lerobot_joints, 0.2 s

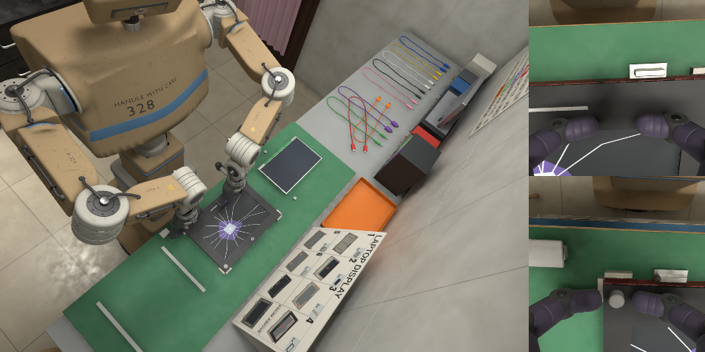R joints 89 12 -111 98 -69 -4 86, 345 -128 22, 0 0 -100, -1 100 0, 23, tips 0 -20 130, 0 19 131. L joints 89 -4 -111 78 -69 2 84, 367 52 19, 0 0 -100, -1 100 0, 29, tips 0 23 130, 0 -23 130. Torso joints 553. Base. Camera 608 -355 1012, -19 48 -85, 73 65 21
{"right_j1.pos": 89.3, "right_j2.pos": 11.6, "right_j3.pos": -110.5, "right_j4.pos": 98.4, "right_j5.pos": -69.4, "right_j6.pos": -4.4, "right_j7.pos": 85.8, "right_grip.pos": 18, "right_thumb_x.pos": 0.0, "right_thumb_y.pos": -20.1, "right_thumb_z.pos": 130.3, "right_index_x.pos": 0.0, "right_index_y.pos": 19.4, "right_index_z.pos": 130.7, "left_j1.pos": 88.5, "left_j2.pos": -4.5, "left_j3.pos": -111.0, "left_j4.pos": 78.2, "left_j5.pos": -69.4, "left_j6.pos": 1.8, "left_j7.pos": 83.8, "left_grip.pos": 23, "left_thumb_x.pos": 0.0, "left_thumb_y.pos": 23.0, "left_thumb_z.pos": 129.9, "left_index_x.pos": 0.0, "left_index_y.pos": -22.6, "left_index_z.pos": 130.0, "t1.pos": 552.6, "forward.pos": 0.0, "left.pos": 0.0, "turn_left.pos": 0.0}

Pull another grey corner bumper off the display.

{"right_j1.pos": 89.3, "right_j2.pos": 11.6, "right_j3.pos": -110.5, "right_j4.pos": 98.3, "right_j5.pos": -69.4, "right_j6.pos": -4.3, "right_j7.pos": 85.8, "right_grip.pos": 13, "right_thumb_x.pos": 0.0, "right_thumb_y.pos": -18.3, "right_thumb_z.pos": 130.3, "right_index_x.pos": 0.0, "right_index_y.pos": 14.3, "right_index_z.pos": 130.7, "left_j1.pos": 87.3, "left_j2.pos": -4.8, "left_j3.pos": -111.8, "left_j4.pos": 77.1, "left_j5.pos": -68.3, "left_j6.pos": 1.4, "left_j7.pos": 83.1, "left_grip.pos": 40, "left_thumb_x.pos": 0.0, "left_thumb_y.pos": 29.0, "left_thumb_z.pos": 134.9, "left_index_x.pos": 0.0, "left_index_y.pos": -37.6, "left_index_z.pos": 137.0, "t1.pos": 552.0, "forward.pos": 0.1, "left.pos": -0.1, "turn_left.pos": 0.0}
